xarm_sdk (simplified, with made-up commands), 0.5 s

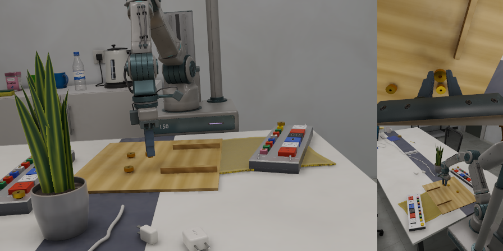R 622 -63 63, 0 0 -100, 98 21 0, 24. Base. Camera 1643 88 355, -97 -4 -22, -3 100 -7
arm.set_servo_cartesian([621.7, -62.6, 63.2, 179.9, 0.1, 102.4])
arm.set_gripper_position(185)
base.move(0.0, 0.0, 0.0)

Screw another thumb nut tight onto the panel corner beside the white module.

arm.set_servo_cartesian([563.5, 38.5, 86.9, 180.1, -0.1, 119.8])
arm.set_gripper_position(0)
